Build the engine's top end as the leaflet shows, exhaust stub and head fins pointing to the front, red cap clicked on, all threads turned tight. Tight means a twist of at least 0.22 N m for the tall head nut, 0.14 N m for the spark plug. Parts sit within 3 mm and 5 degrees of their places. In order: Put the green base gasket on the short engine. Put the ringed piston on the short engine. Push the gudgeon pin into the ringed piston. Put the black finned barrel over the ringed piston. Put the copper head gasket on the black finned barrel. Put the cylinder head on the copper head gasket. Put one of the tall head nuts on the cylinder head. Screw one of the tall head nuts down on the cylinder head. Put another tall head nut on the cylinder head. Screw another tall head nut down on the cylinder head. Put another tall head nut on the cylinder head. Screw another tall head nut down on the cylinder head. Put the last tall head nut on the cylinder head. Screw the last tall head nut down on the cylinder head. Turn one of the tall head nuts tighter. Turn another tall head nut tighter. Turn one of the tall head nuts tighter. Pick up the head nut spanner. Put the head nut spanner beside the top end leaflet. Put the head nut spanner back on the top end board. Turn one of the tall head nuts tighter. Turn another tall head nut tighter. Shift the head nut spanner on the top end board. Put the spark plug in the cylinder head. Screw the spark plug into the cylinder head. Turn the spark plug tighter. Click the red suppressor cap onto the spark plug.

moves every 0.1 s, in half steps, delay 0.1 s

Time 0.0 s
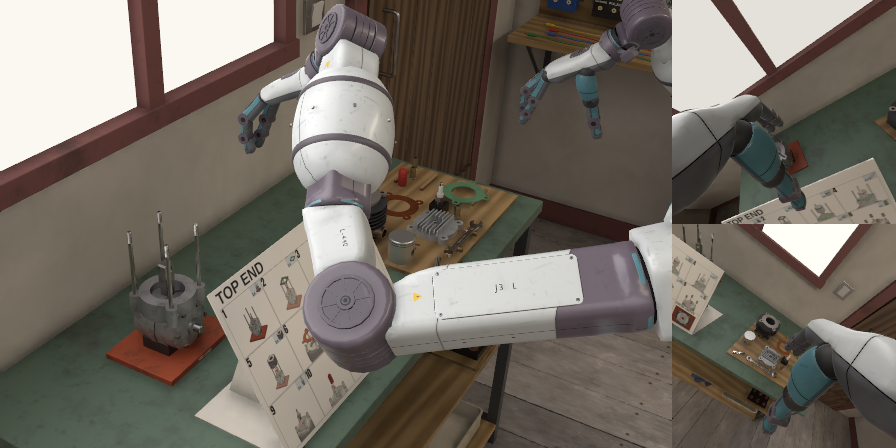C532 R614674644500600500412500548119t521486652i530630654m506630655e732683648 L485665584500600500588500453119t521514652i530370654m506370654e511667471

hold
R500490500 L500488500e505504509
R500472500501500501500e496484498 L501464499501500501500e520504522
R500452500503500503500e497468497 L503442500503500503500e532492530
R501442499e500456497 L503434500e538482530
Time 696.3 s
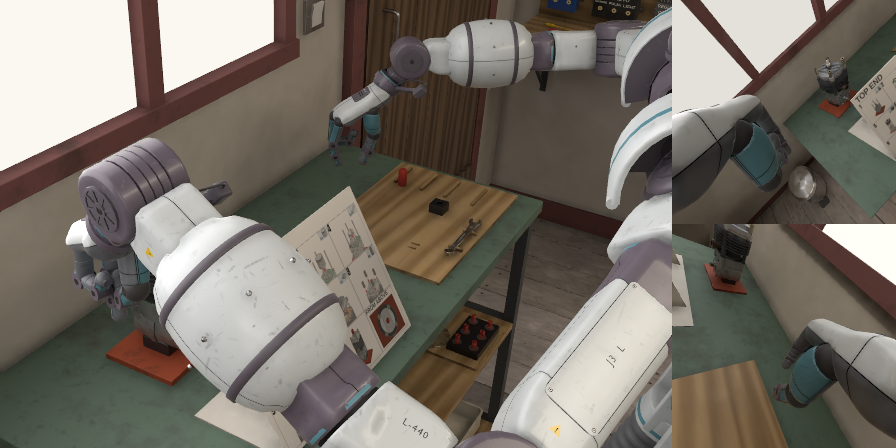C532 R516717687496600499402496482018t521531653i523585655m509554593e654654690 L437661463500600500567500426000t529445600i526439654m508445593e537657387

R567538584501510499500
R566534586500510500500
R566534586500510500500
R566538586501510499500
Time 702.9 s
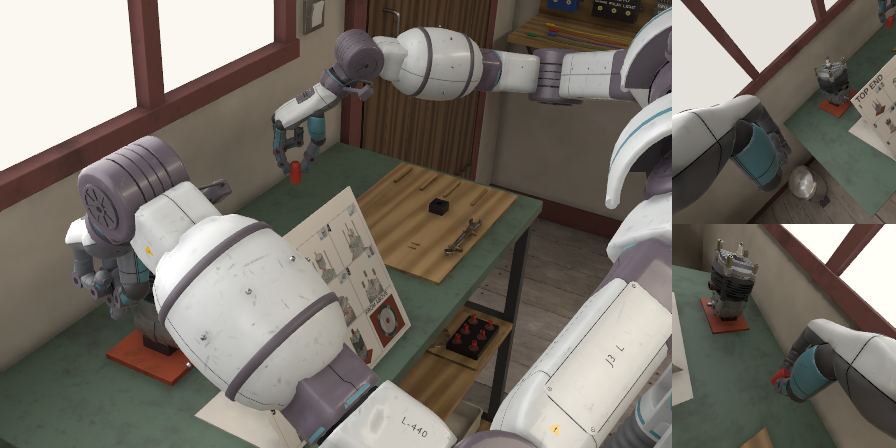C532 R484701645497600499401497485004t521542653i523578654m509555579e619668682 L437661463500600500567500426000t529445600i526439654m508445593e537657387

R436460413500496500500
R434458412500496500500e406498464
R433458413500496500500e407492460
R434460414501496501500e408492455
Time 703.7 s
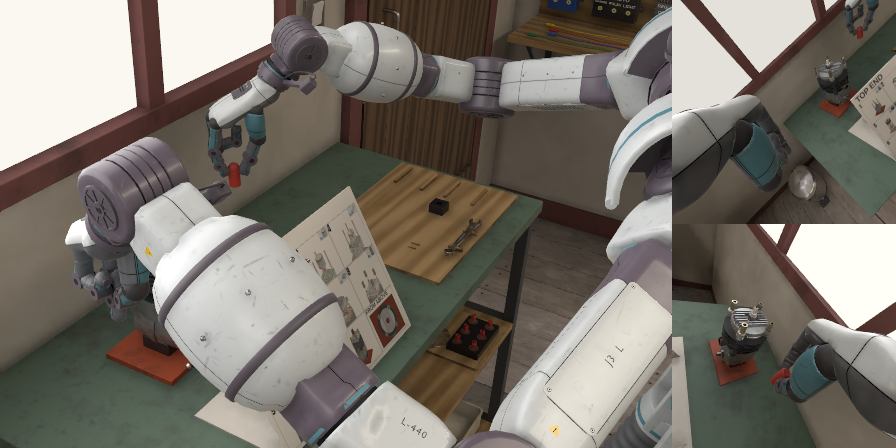C532 R457684609497600499402497480004t521542653i523578654m509555579e580667664 L437661463500600500567500426000t529445600i526439654m508445593e537657387

R436460413500496503500
R436460413500496500500
R436458413500496500500
R436460416500496503500e428464433
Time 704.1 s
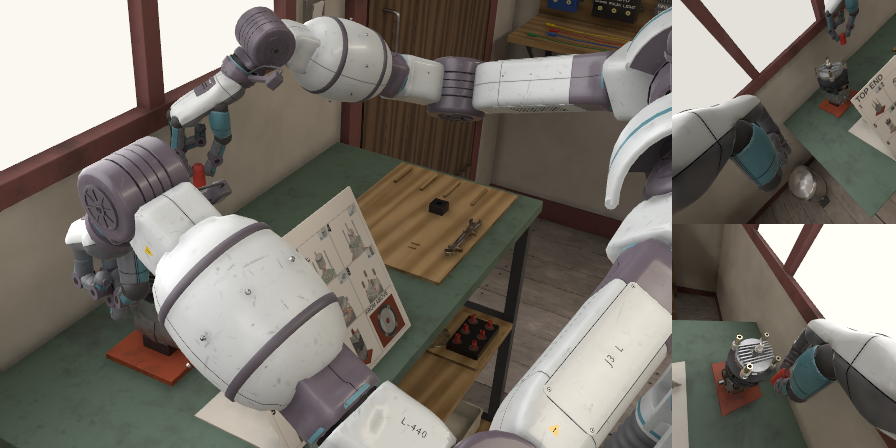C532 R443676590497600498403497477004t521542653i523578654m509555579e562663651 L437661463500600500567500426000t529445600i526439654m508445593e537657387

R442470421500496503500e439466437
R462498447
R482528476
R496530496
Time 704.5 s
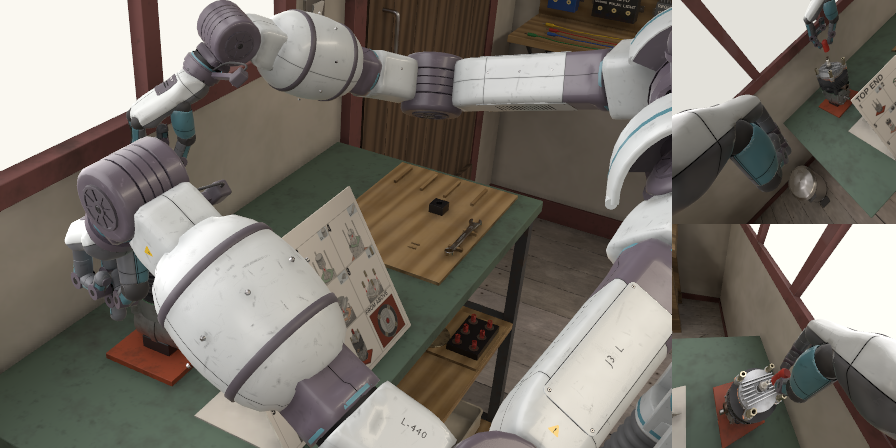C532 R432670574497600498403497474004t522542653i523578654m509555579e550657638 L437661462500600500567500426000t529445600i526439654m508445593e537657387

R500512503
hold
hold
hold
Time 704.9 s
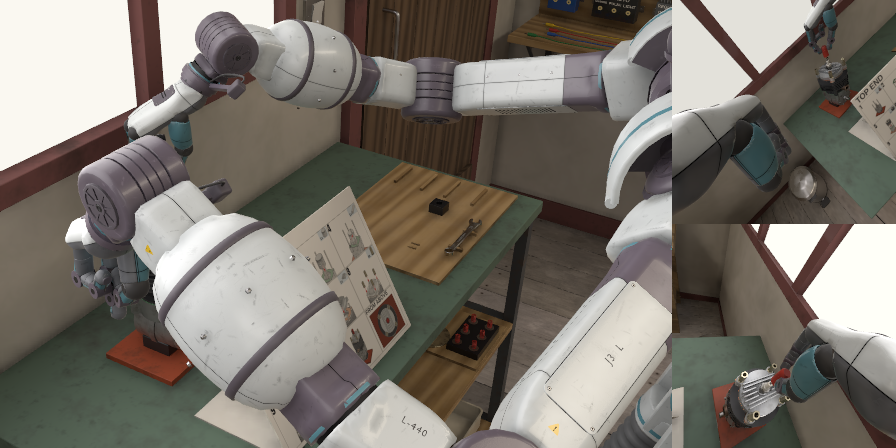C532 R431674574497600498403496474004t522542653i523578654m509555579e550659637 L437660463499600500567500426000t529445600i526439654m508445593e537657387

hold
hold
hold
hold
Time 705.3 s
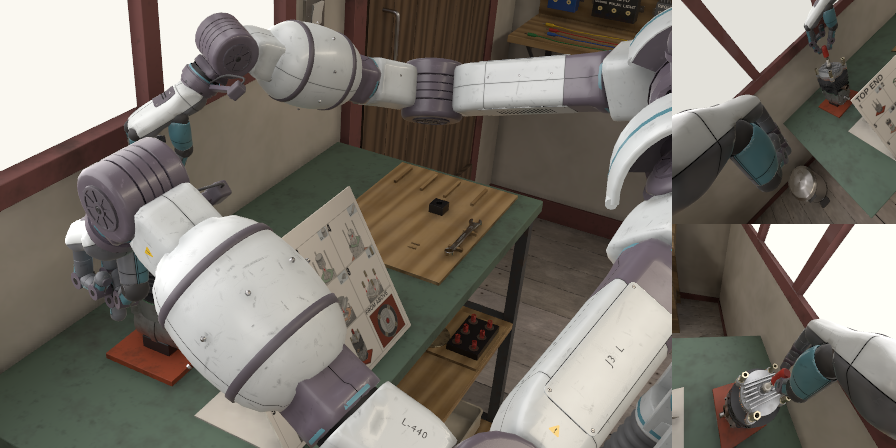C532 R431674574496600498403496474004t522542653i523578654m509555579e550659637 L437661463500600500567500426000t529445600i526439654m508445593e537657387

hold
R500502497
R500506497
R500510497
R500510500
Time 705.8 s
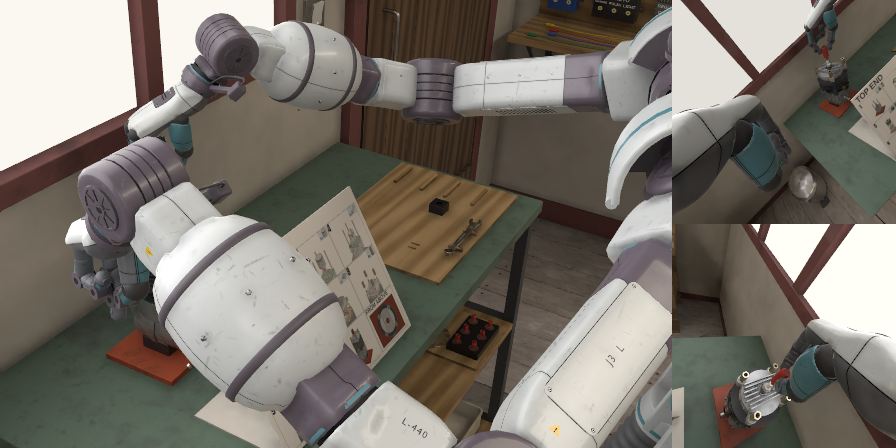C532 R431674574496600498403496474004t522542653i523578654m509555579e550659637 L437661463500600500567500426000t529445600i526439654m508445593e537657387

R500510500
R500510500
R500510500
R500510500
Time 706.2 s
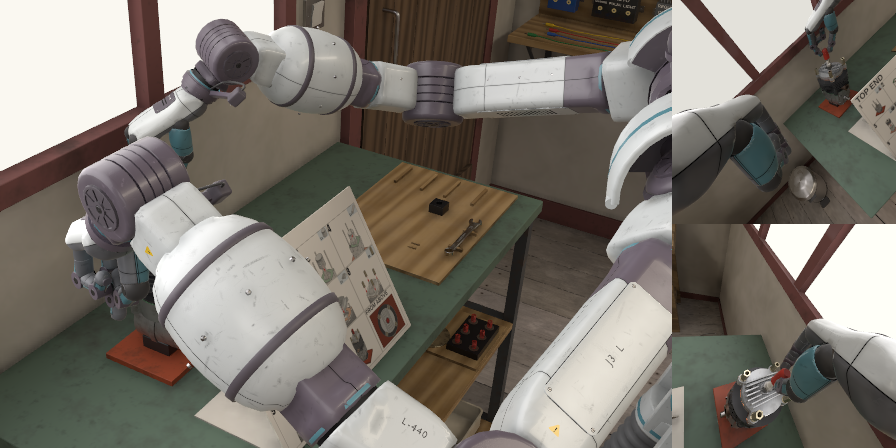C532 R431677574497600498403496474004t522542653i523578654m509555579e551661637 L437661463500600500567500426000t529445600i526439654m508445593e537657387

R500510500
R501510499
R500510500
R500510500
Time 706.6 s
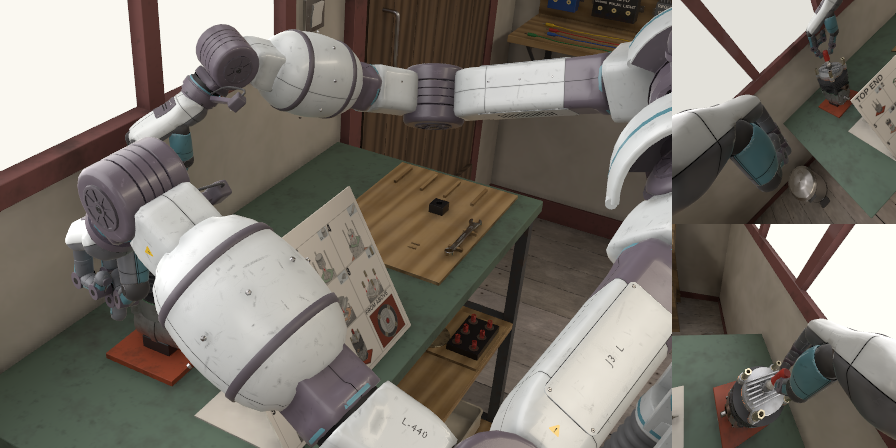C532 R431679574496600498403496474004t522542653i523578654m509555579e551662637 L437661463500600500567500426000t529445600i526439654m508445593e537657387

R500510500
R501510499
R500512500
R500510500
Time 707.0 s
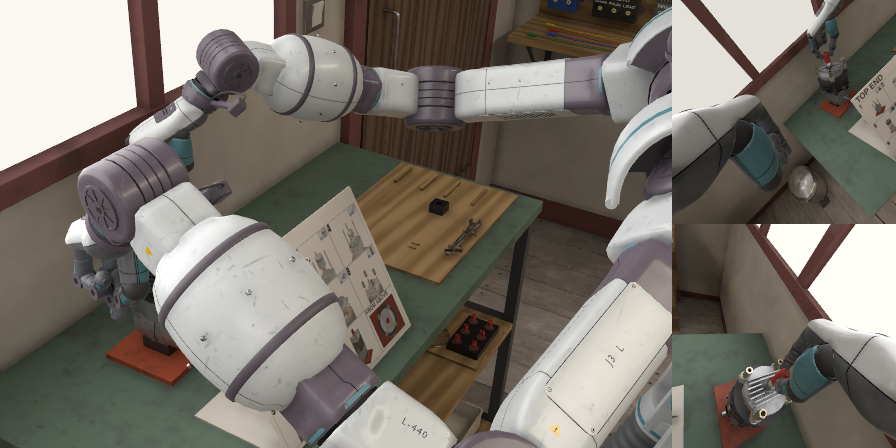C532 R431681574496600498403496474004t522542653i523578654m509555579e552663637 L437661463500600500567500426000t529445600i526439654m508445593e537657387

R500506500
hold
hold
hold
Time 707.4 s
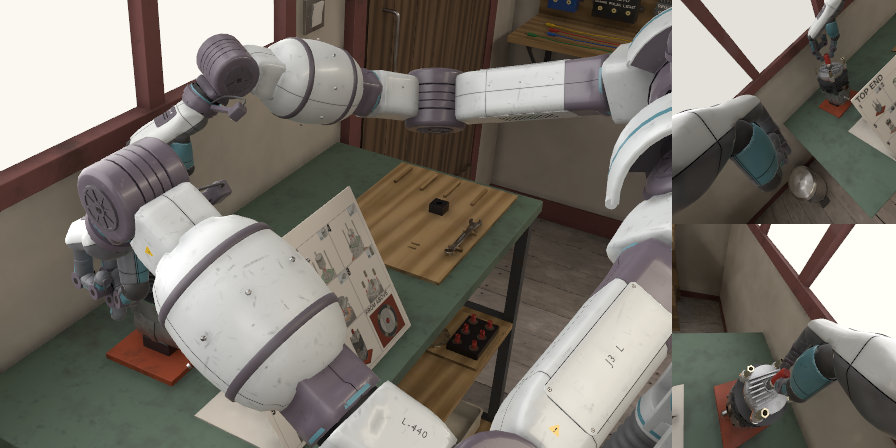C532 R431682574496600498403496474004t522542653i523578654m509555579e552664637 L437661463500600500567500426000t529445600i526439654m508445593e537657387

R500500500
R500502500
R500506500
R500508500
R500506500
R500508500
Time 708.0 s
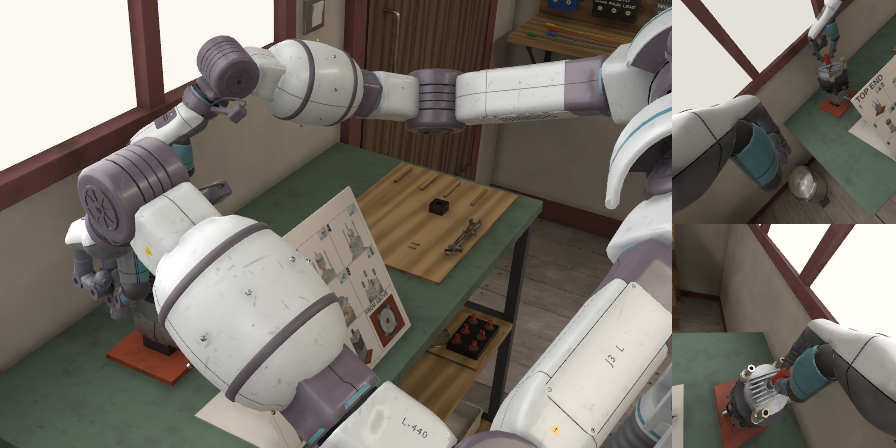C532 R431683574496600498403496474004t522542653i523578654m509555579e552664637 L437661463500600500567500426000t529445600i526439654m508445593e537657387

R500510500
R500512500
R499514501
R499516501
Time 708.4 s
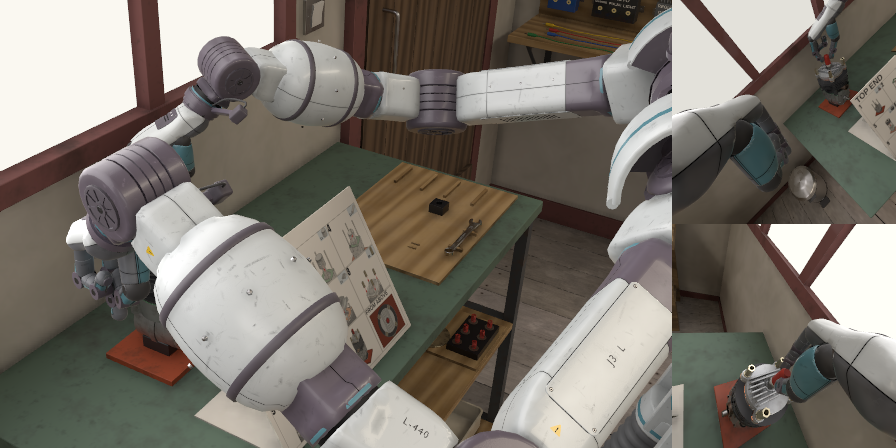C532 R431683573496600498403496474004t521542653i523578654m509555579e552664637 L437661463499600500567500426000t529445600i526439654m508445593e537657387

R500518500
R500520500
R499502501 L497502500
hold
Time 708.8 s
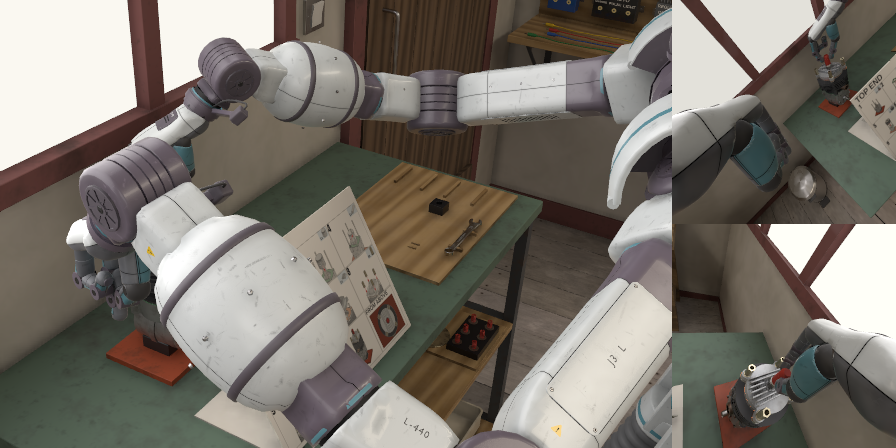C532 R431684573496600498403495474004t521542653i523578654m509555579e552665637 L438661463499600500567500426000t529445600i526439654m508445593e537657387

hold
hold
hold
hold
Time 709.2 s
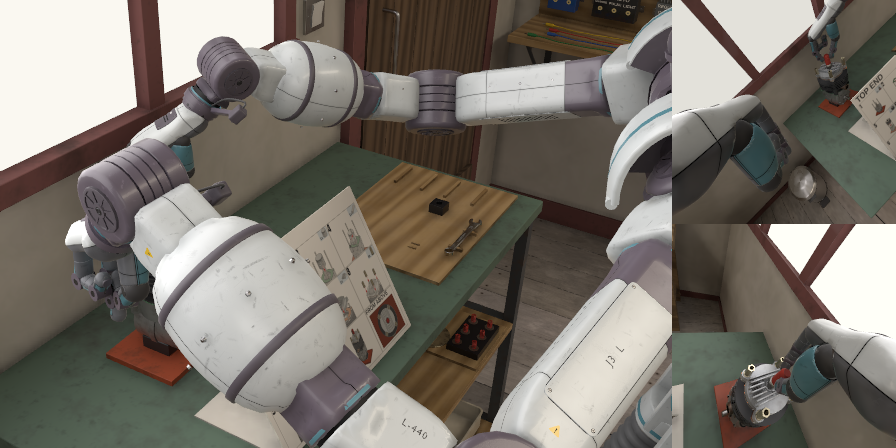C532 R431684574496600498403496474004t522542653i524578654m509555579e552664637 L437661463500600500567500426000t529445600i526439654m508445593e537657387

R500500500
R500498500
hold
hold
hold
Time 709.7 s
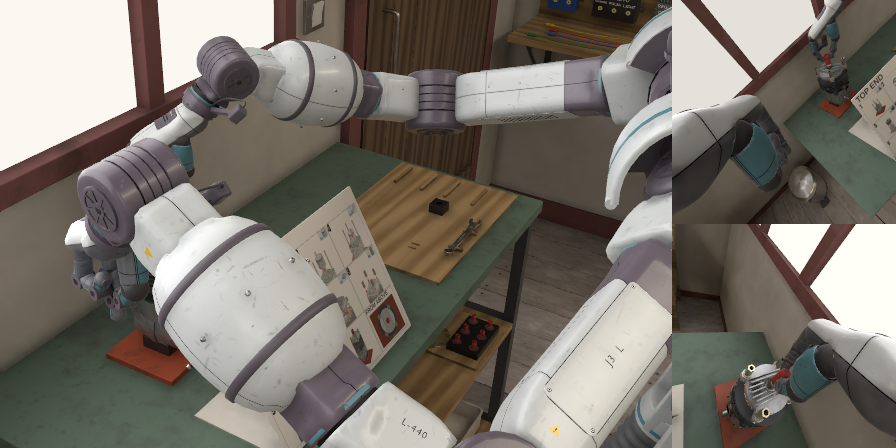C532 R431683573497600498403496474004t522542653i524577654m509555579e552664637 L437661463500600500567500426000t529445600i526439654m508445593e537657387

R500496500
R500494500
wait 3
R501500499
hold
hold
R500498500
R500500500
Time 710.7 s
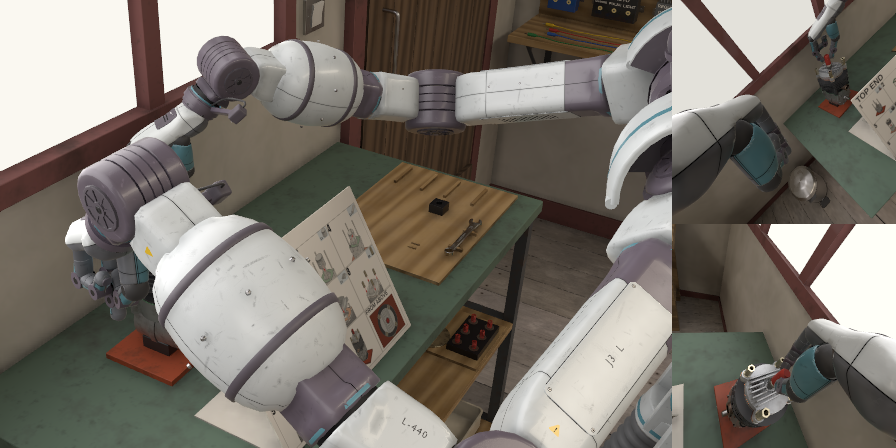C532 R431683573496600498403496474004t522542653i524577654m509555579e552664637 L437661463499600500567500426000t529445600i526439654m508445593e537657387

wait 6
Rt505524491m500501500
Rt504520494i503481494
Rt502508498i501493498
Rt500499500i500501500m500499500
Rm500499500
Rt500499500
Ri500500499
Rt500498500i499502500
Rt500492500i499507500m500499504
Rt500486499i498512500m500500507
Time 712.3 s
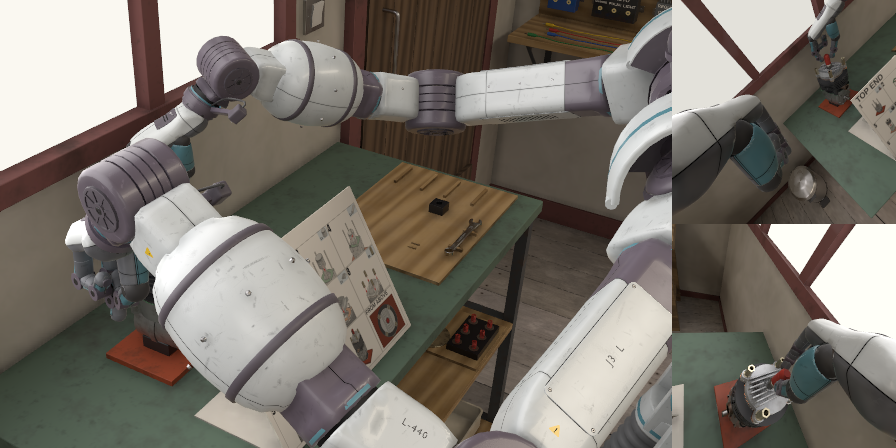C532 R431683573497600498403496474009t521538653i523581654m509555579e552664637 L437661463500600500567500426000t529445600i526439654m508445593e537657387

Rt500489500i499509500m500500510
Rt500495500i499504500
Ri500499500m500500507
Ri500498500
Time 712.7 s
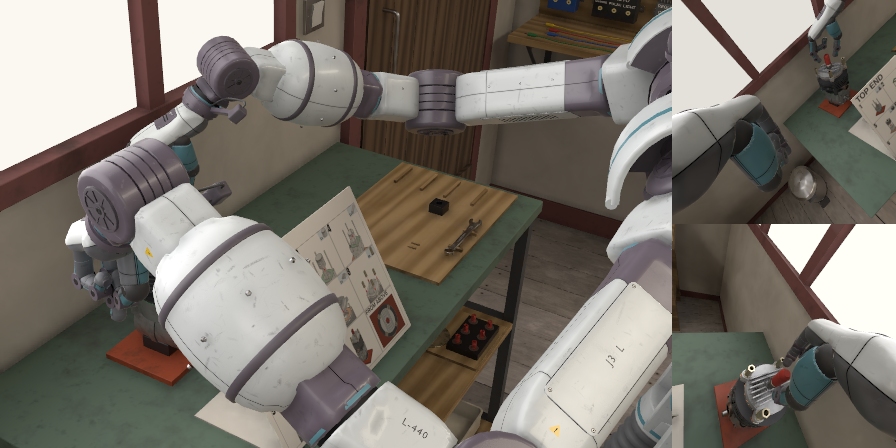C532 R431683573496600498403496474025t521527653i522590654m509554589e552664637 L437661463500600500567500426000t529445600i526439654m508445593e537657387

hold
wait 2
R500496500
R500476500
R501450501
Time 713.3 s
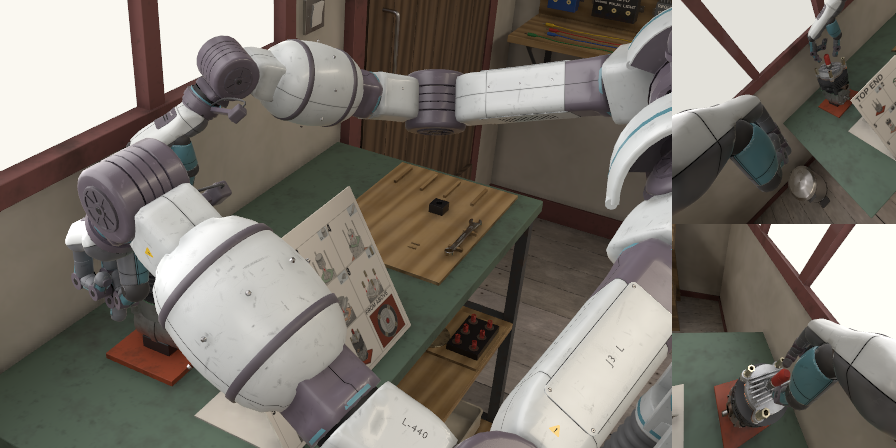C532 R431683573497600498403496474024t521528653i522589654m509554592e552664637 L437661463500600500567500426000t529445600i526439654m508445593e537657387

R509424502
R520418502
R544430508
R572452513
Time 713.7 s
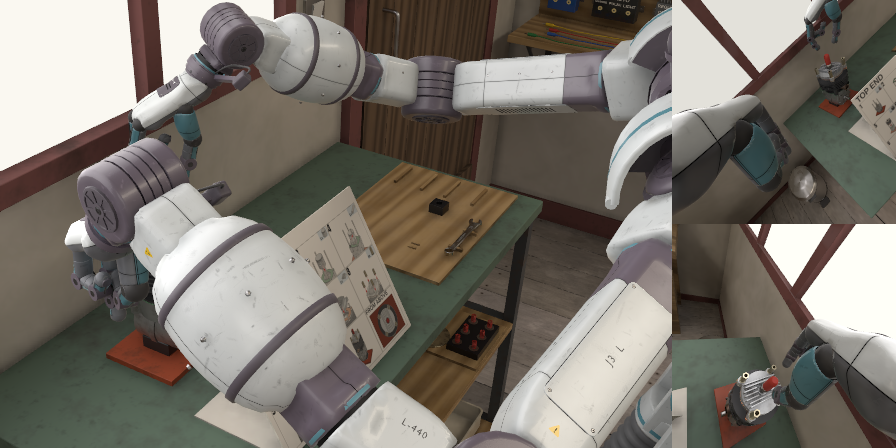C532 R434667574496600498403496474024t521528653i522589654m509554592e550658638 L437661462500600500567500426000t529445600i526439654m508445593e537657387

R590472516e541502556
R594478518
R594484518500500497500
R587486514
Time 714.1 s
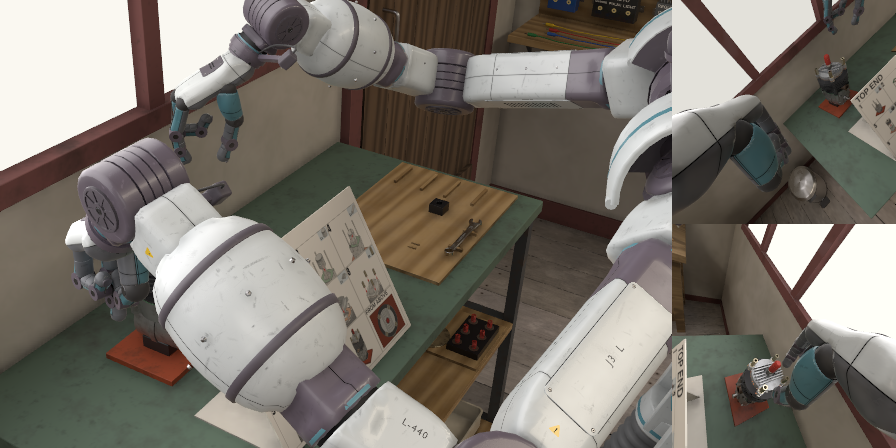C532 R452661577495600498403495475023t521528653i522589654m509554592e558658648 L437661463499600500567500426000t529445600i526439654m508445593e537657387

R569488510
R551492509
R529498504
R510500501
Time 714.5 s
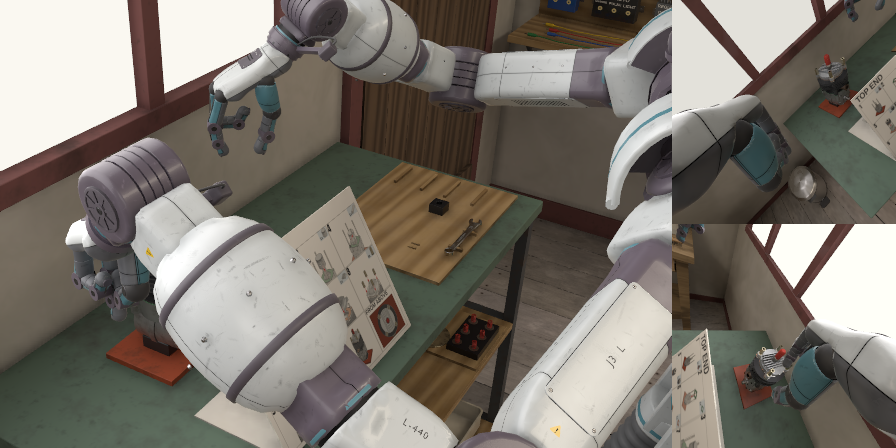C532 R466659579496600498403495475023t521528653i522589654m509554592e566660656 L437661462499600500567500426000t529445600i526439654m508445593e537657387

hold
hold
hold
hold
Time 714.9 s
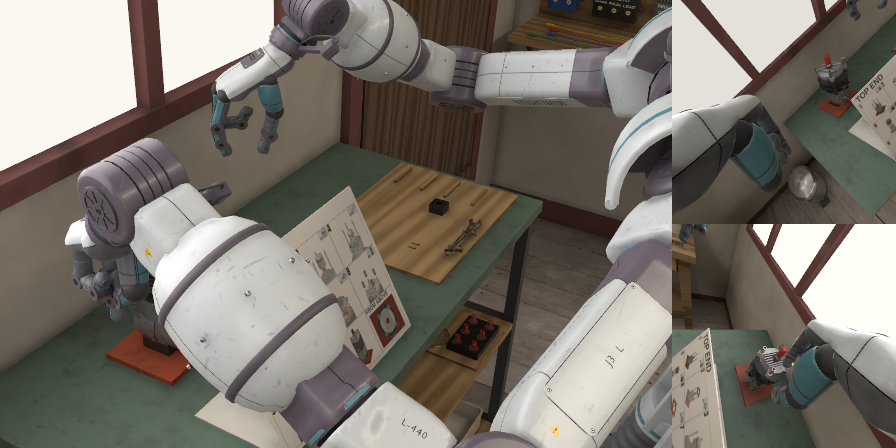C532 R466659579497600498403496475023t521528653i522589654m509554592e566660656 L437661463500600500567500426000t529445600i526439654m508445593e537657387

hold
hold
hold
hold
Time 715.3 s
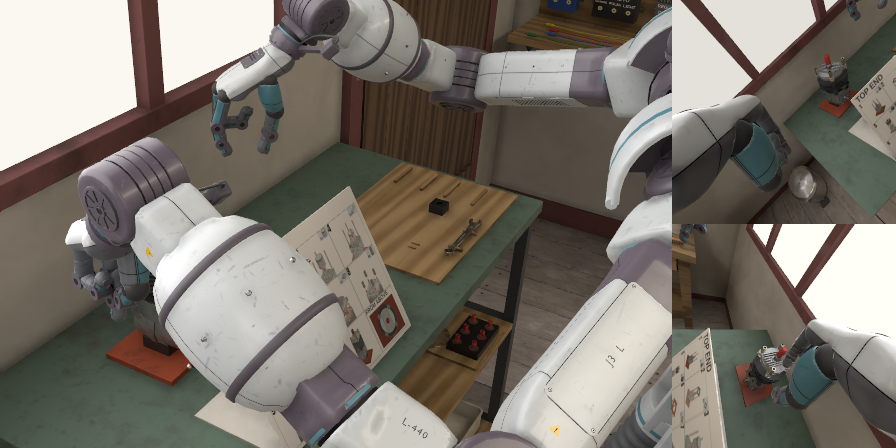C532 R466659579497600498403496475023t521528653i522589654m509554592e566660656 L437661463500600500567500426000t529445600i526439654m508445593e537657387

hold
hold
hold
hold
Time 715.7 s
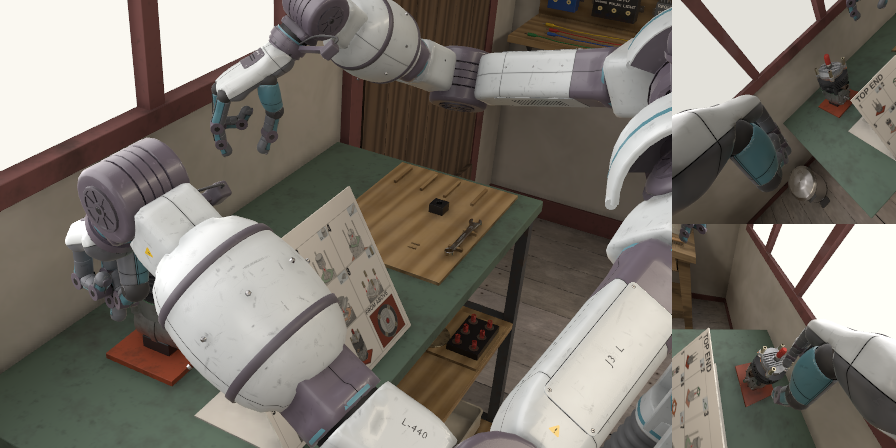C532 R466659579497600498403496475023t521528653i522589654m509554592e566660656 L437661463500600500567500426000t529445600i526439654m508445593e537657387

done
